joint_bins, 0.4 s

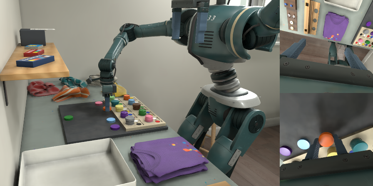R joints 82 45 -111 95 -99 64 -115, 457 -233 778, 0 -1 -100, -20 -98 1, 40. L joints -14 128 34 109 130 -91 36, 368 303 1161, 0 0 -100, 0 -100 0, 110. Torso joints 386. Base. Camera 739 903 1213, -35 -89 -30, -93 36 2

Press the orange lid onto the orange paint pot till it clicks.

148 181 126 180 125 143 123 66 128 128 128 128 128 128 128 255 128 128 128 128
